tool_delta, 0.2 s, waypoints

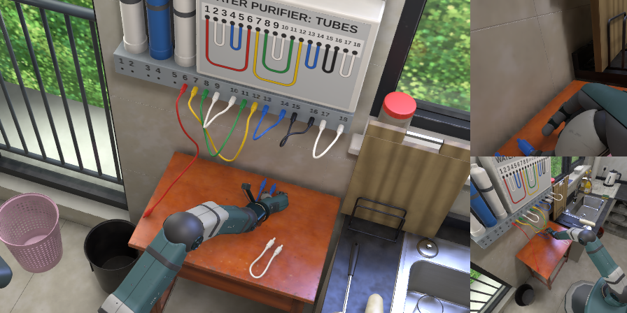R 192 1605 1151, -6 60 80, 100 3 5, 12, tips 15 27 124, 15 66 125, 6 43 75. Base. Camera 1649, 3 78 63, 100 -4 0

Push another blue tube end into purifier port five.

R503506521501500499502t500498500i500502500m500500500 B500500500
